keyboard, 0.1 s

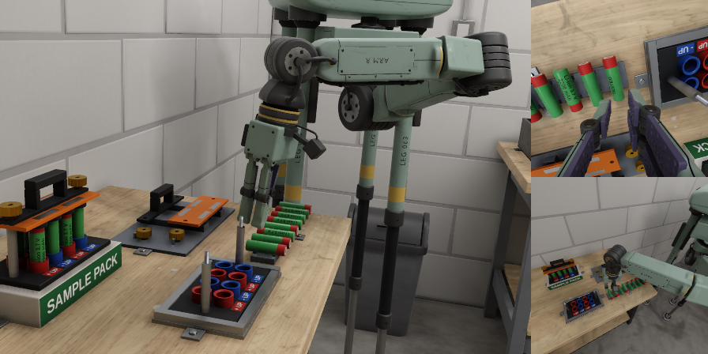R 4 289 883, -15 99 -4, -46 -10 -88, 20. Base. Camera 1165, 1 25 97, 100 -6 0

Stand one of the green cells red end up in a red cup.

> d6 r1 s1 k4 e10 j1
